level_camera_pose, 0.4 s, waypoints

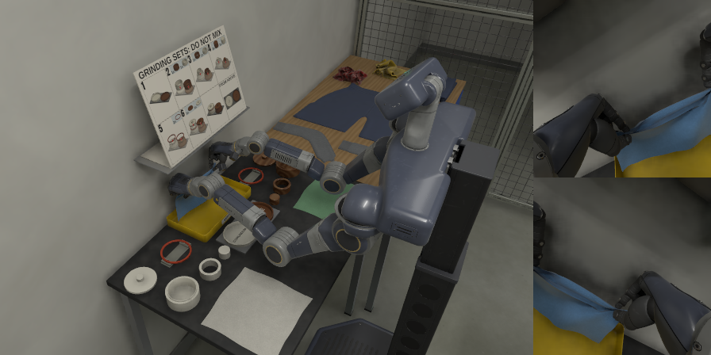R -205 1044 1367, -40 91 4, -80 -37 48, 0, tips 14 32 125, 17 47 124, 7 45 62, -10 43 55, -22 42 51. L -299 1045 1211, -23 91 34, 80 37 -46, 0, tips 14 -29 124, 18 -43 123, 7 -45 63, -10 -43 56, -22 -42 51. Base. Camera 1170, 0 63 78, 100 -1 0
R449761592460591504420463548000t500500500i500500500m500500500r500500500l500500500 L425761553477591534580537454000t500500500i500500500m500500500r500500500l500500500 B500500500

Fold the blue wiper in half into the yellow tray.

Rt503519494i503484493 Lt505465486i506526482m500500501
